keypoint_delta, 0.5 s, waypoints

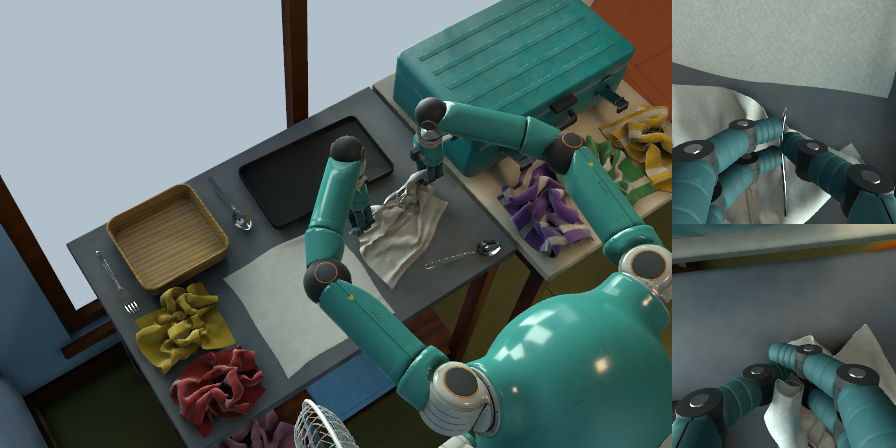R 253 1648 1152, 6 100 0, 52 -4 -85, 0, tips 0 -4 145, 12 -2 145, -12 2 147. L 83 1637 1004, 12 98 -15, -60 20 77, 0, tips 0 6 145, 12 -8 146, -12 -7 147. Base. Camera 2466, 2 85 52, 100 -2 0

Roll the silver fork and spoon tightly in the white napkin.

R497501505499500500499500500t500527482i500482489m500476486 L499500500501500500501500500t500473483i500523487m500525485 B500500500
